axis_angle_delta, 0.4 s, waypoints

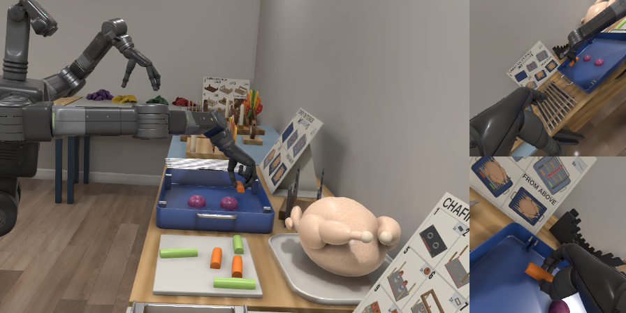R 699 -77 913, 0 0 -100, 96 -27 0, 15, tips 16 31 124, 24 61 125, 7 61 124, -10 43 56, -22 42 51. L 421 292 1183, 0 0 -100, -91 42 0, 96, tips 15 12 123, 21 -106 124, 4 -106 125, -13 -107 122, -28 -104 102. Base. Camera 113 -1554 1349, 35 91 -21, 94 -34 8

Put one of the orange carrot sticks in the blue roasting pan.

right position: 0.1 -0.3 -2.2; gripper: 0.1; thumb: 0.2 1.3 -0.4; index: -0.1 -0.7 -0.2; middle: 0.0 -0.5 -0.2; ring: 0.0 0.0 0.0; little: 0.0 0.0 0.0
left position: 0.0 0.0 0.0; rotation: 0.71 0.04 0.70 0.1
